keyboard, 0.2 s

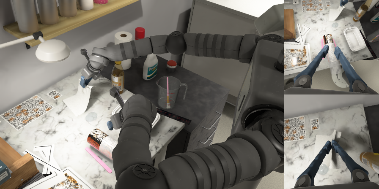R -238 898 1108, -39 87 31, 62 0 79, 1. L -53 760 713, -32 79 53, 85 0 52, 22. Camera 1047, 4 65 76, 100 -6 0

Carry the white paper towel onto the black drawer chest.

R> a9 r18 s14 x1
